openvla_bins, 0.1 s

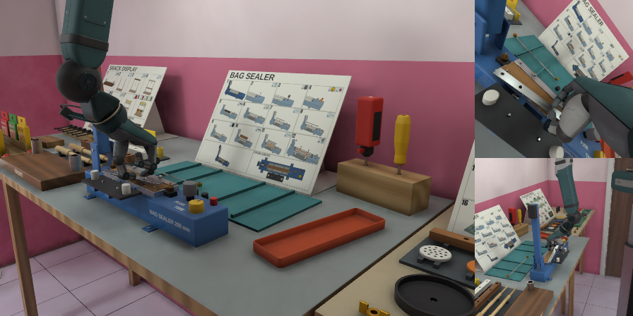R -202 47 849, 2 98 21, 70 -16 69, 3, tips 17 34 106, 19 59 109, 6 45 64. Base. Camera 1138, -1 -96 -26

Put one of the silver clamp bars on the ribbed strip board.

128 128 128 128 128 128 0 128 128 128 128 128 128 128 128 128 128 128 128
